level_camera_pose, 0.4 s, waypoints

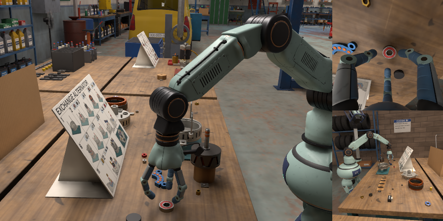R 12 488 743, 0 100 0, -27 0 -96, 56, tips 0 -36 146, 31 18 146, -31 18 146. Base. Camera 536, 1 32 95, 100 -3 0
R503622436500600500473500404056t500500500i500500500m500500500 B500500500

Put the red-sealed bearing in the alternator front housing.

R504630435499600500473500404056t500501500i501500501m499500501
